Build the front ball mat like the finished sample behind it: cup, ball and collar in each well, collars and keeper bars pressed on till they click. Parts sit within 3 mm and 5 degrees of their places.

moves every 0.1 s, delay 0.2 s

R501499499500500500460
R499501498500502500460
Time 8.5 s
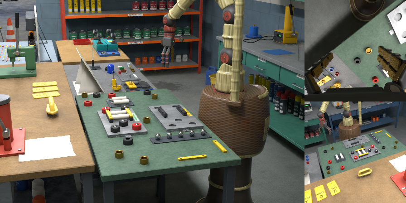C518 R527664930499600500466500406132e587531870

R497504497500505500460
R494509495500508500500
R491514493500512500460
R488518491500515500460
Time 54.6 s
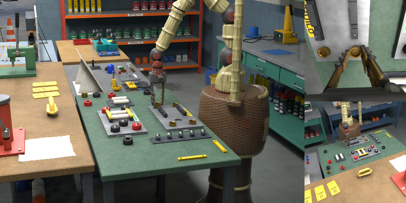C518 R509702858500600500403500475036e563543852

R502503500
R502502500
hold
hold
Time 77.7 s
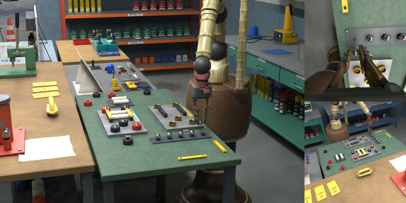C518 R562696771500600500403500475024e581548837

R490497535
R491499535
R491501533
R494506524
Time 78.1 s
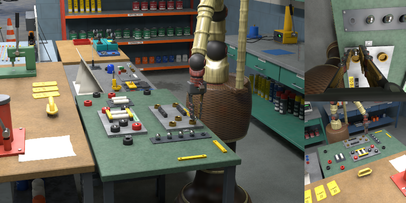C518 R558695783500600500403500475024e579544846

R496510514
R499510507
R500506502
R501502501
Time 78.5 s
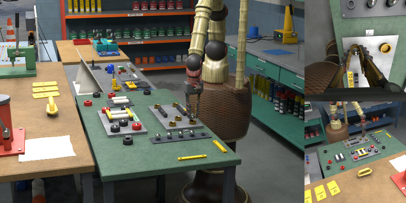C518 R555699794500600500403500475024e578543850

hold
hold
R500498501
hold
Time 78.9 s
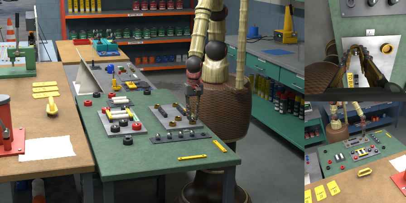C518 R555701794500600500403500475024e577544849

hold
R501500501
R502502501500500500511
hold
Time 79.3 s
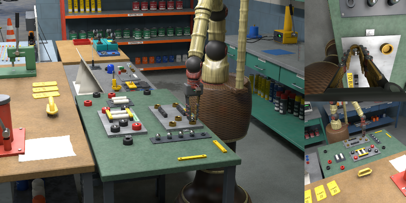C518 R555701794500600500403500475024e577545848

hold
hold
hold
hold
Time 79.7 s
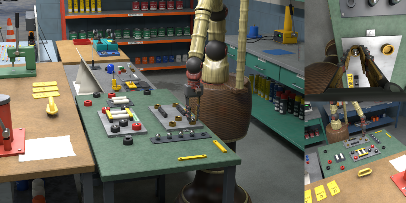C518 R555702793500600500403500475028e577545848

hold
hold
R500491502
R500484501499500500509
R500477494
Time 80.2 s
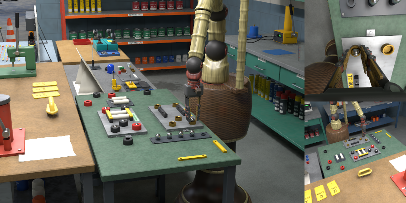C518 R555702794500600500403500475035e577545848

R499475485
R497481471
R496490460
R496496455501500500500
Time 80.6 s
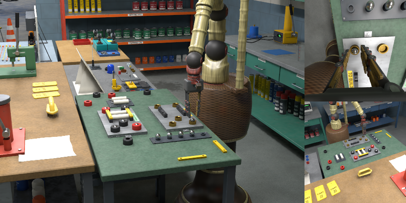C518 R555695792500600499403500475035e579542851

R496497455
R497499457
R497500459
R497505468
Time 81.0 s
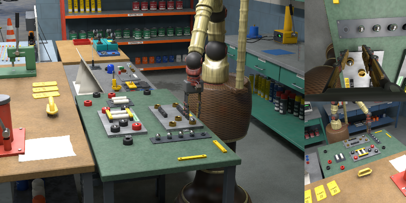C518 R553691772500600501403500475044e577546841

R498509478
R499509490
R500506498
hold
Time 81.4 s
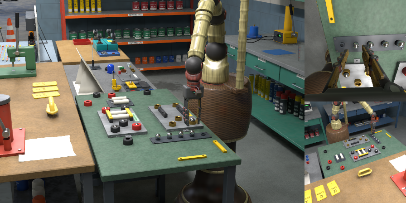C518 R552694758500600501403501475044e575553831

hold
hold
R501499501
hold
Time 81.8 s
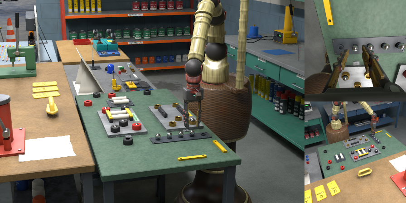C518 R551696757500600500403500475044e575554830

hold
R501504501
R501510501
R500515501
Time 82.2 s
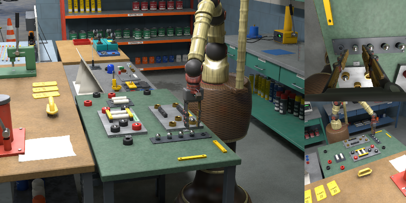C518 R552696757500600500403500475044e575554830

R500515501499500500488
R501512502
R501507502
hold
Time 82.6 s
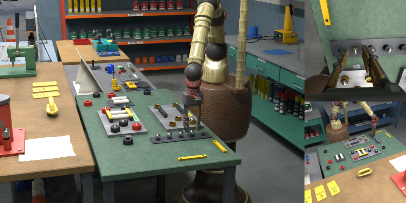C518 R551702756500600500403500475044e574557827

hold
hold
R500499501500500501485
hold
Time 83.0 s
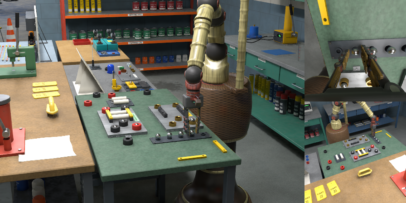C518 R552705757500600500403500475034e573558826

R501498501500500500500
hold
hold
R501498502500500500495
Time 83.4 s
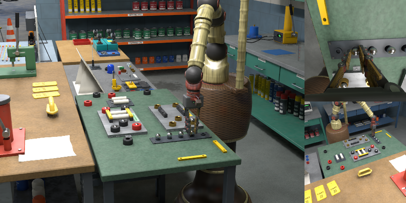C518 R552705757500600500403500475024e574558826

hold
R501498501
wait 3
R500491501
R500484503
R498479510
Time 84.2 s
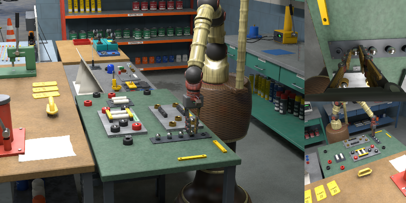C518 R552705757500600500403500475023e574558826

R496480520
R493484529
R490490538
R489495541
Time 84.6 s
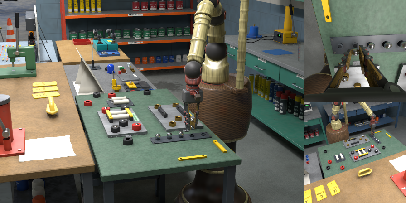C518 R551699759500600500403500475023e574553831

R489496541
R490497541
R490498542
R489498541
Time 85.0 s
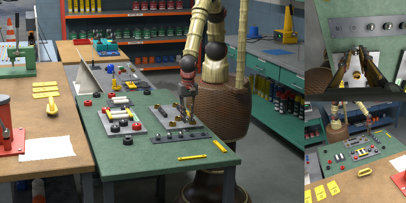C518 R546696776500600499403500475023e573547841

R489499541
R489500541
R490501540
R493505531
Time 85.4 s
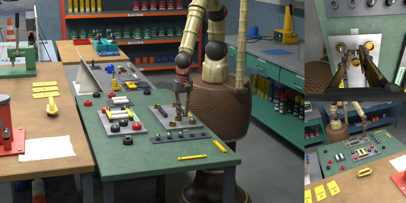C518 R541695791500600499403500475023e572543851

R496509521
R498509509
R499506503
R500503501
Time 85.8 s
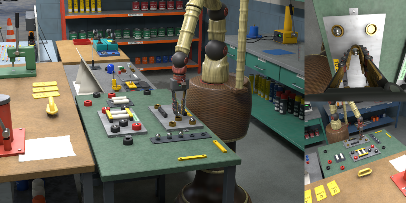C518 R537698807500600500403500475023e570542856

hold
R501499501
hold
hold
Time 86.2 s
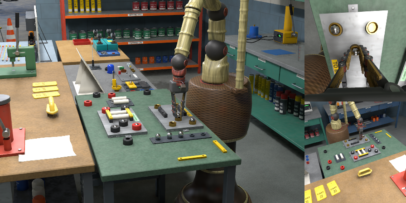C518 R537701807500600500403500475023e569544855

hold
R501500501
R501501502500500500511
hold
hold
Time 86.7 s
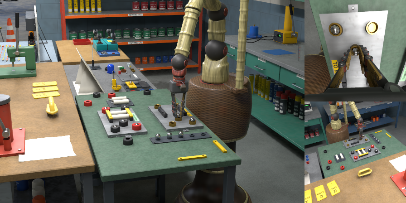C518 R537701807500600500403500475023e569544855

hold
hold
hold
hold
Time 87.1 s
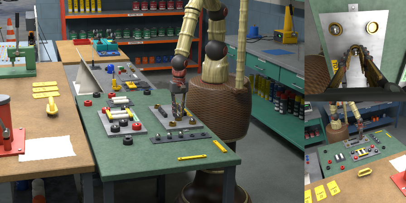C518 R537702807500600500403500475026e569544855

hold
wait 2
R501491501
R501482499500500500509
R500476490
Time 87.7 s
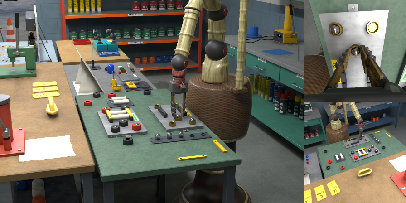C518 R537702807500600500403500475035e569544855

R500476479
R500483465
R501491455
R501496450
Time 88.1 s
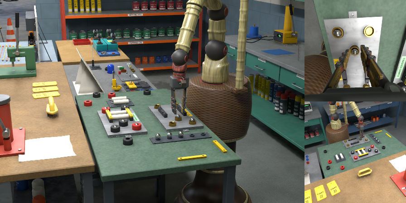C518 R537694804500600500403500475035e572541857

R501497449
R500497450
R500498451
R501499451
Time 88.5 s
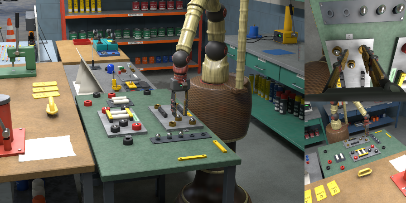C518 R537691785500600501403500475044e570545846

R501501452
R501504462
R501508475
R501508488
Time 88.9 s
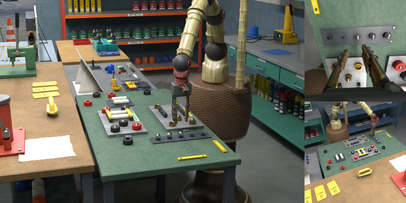C518 R537692760500600501403500475044e569553833

R500506498
R500503502
hold
hold
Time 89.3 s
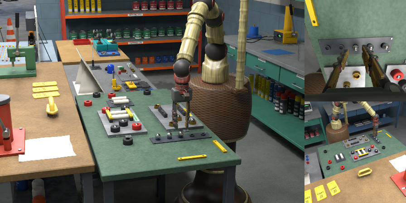C518 R538696753500600501403500475044e568557827

hold
R501504501
R501510501
R501515501
